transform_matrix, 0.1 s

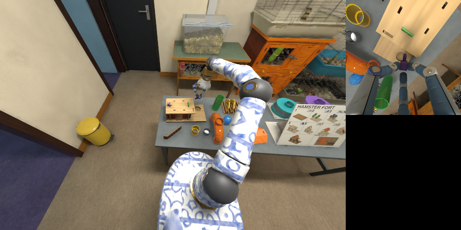R 628 7 178, -4 12 -99, 99 14 -3, 16, tips 0 -15 147, 11 9 147, -17 10 146. Base. Camera 13 156 784, 58 4 -82, 7 -100 0
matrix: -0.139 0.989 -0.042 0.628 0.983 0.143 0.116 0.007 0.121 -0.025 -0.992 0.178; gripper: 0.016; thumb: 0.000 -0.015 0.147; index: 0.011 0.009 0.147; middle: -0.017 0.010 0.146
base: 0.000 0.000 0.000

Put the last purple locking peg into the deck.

matrix: 0.145 0.987 -0.067 0.607 0.979 -0.133 0.153 0.018 0.142 -0.088 -0.986 0.177; gripper: 0.001; thumb: 0.000 -0.004 0.141; index: -0.001 -0.006 0.138
